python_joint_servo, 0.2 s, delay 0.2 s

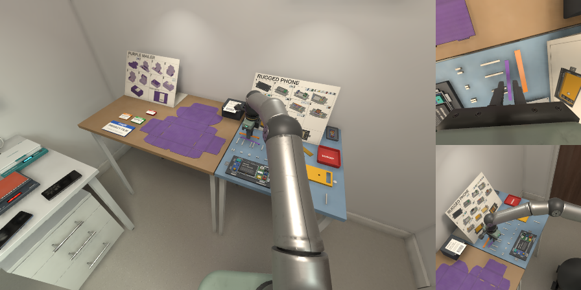R joints -1 63 7 50 -8 65 -55, 754 39 42, 6 -3 -100, 88 -47 6, 18. Torso joints 526. Base. Camera 14 156 691, 71 5 -70, 7 -100 0
arm.servo_j([-0.017, 1.099, 0.115, 0.865, -0.147, 1.128, -0.953])
arm.gripper.move(0.018)
torso.move(0.526)
base.move(0.000, 0.000, 0.000)

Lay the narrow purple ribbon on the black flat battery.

arm.servo_j([-0.012, 1.100, 0.106, 0.934, -0.158, 1.036, -0.946])
